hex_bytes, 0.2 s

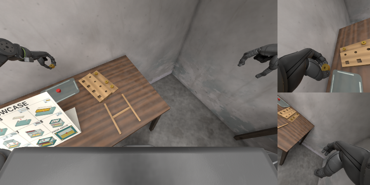R 410 278 272, 0 100 0, -42 0 91, 53, tips 12 7 105, 20 72 105, 5 72 105, -8 34 55, -18 33 51. L -506 428 445, 0 100 0, -20 0 -98, 18, tips 13 -24 104, 20 -54 105, 5 -56 105, -9 -35 47, -18 -35 43. Base. Head 0 58. Camera 667, 0 85 52, 100 0 0

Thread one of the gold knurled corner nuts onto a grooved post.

7EA7F980980080080057A8008008008008008008008008008008008008008008008147FA7F7800800800F658008008008008008008008008008008008008008008007F48B5877800800
